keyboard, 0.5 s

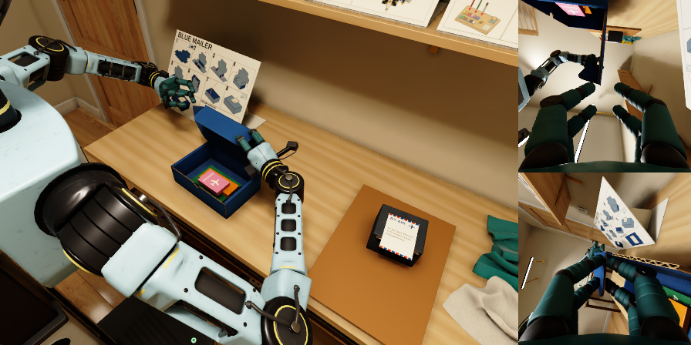R -26 532 637, -46 6 89, 33 94 10, 0, tips 19 -7 131, 19 6 130, -19 2 128, -19 -13 132. L -223 542 853, 76 0 -65, 64 9 76, 24, tips 19 20 131, 19 -20 131, -19 -20 131, -19 20 131. Base. Camera 743, 1 72 69, 100 -2 0

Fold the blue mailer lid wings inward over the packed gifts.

R> a1 r11 s1 k12 j10 thumb 2 -14 6 index -1 10 3 middle -1 12 6 ring -1 -20 8 L> d1 f1 x1
